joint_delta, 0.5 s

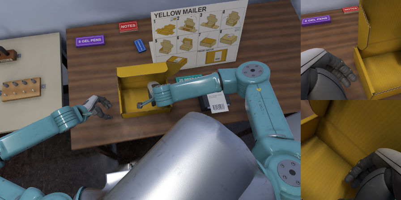R joints 77 20 -105 104 40 -74 99, 425 -28 853, -19 5 -98, 98 -2 -20, 32, tips 15 24 124, 21 72 126, 4 70 125. L joints 67 65 -93 126 46 -42 94, 385 160 908, -21 -56 -80, -95 -7 30, 40, tips 15 -19 125, 21 -74 126, 4 -74 125. Torso joints 349. Base. Camera 113 44 1736, 33 -7 -94, -17 -99 1

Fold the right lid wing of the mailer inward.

R421781583634438843559499t500500500i500498500m500500500 L615120447414554104500499t500500500i500500500m500500500 B500500500
